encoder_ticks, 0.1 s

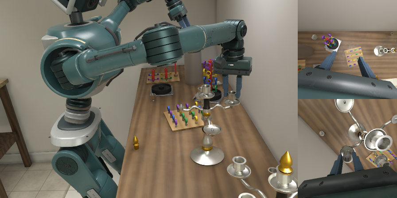R joints 107 27 -107 78 -73 84 163, 539 -138 1050, 1 0 -100, -91 42 -1, 29. L joints 140 64 -115 117 -77 80 36, 437 261 1185, 41 -10 -91, -25 -97 0, 68. Torso joints 426. Base. Camera 333 -993 1439, -8 91 -41, 99 4 -10
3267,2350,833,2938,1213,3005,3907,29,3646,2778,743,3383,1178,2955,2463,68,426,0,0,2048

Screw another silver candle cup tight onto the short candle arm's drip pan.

3268,2350,832,2942,1213,3005,3910,40,3647,2779,743,3383,1177,2955,2463,68,426,0,0,2048
